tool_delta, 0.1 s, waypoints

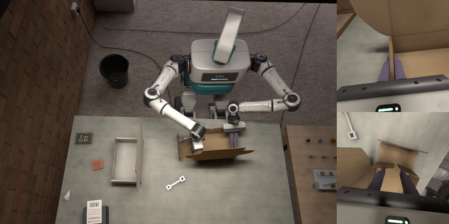R 151 1430 392, 0 100 -1, -17 1 98, 48. L 395 1492 385, 7 61 -79, -99 -2 -10, 11. Base. Camera 1518, 1 92 39, 100 -1 0

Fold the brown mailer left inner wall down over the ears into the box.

R500498502499500500499 L485499516502505500498 B500500500
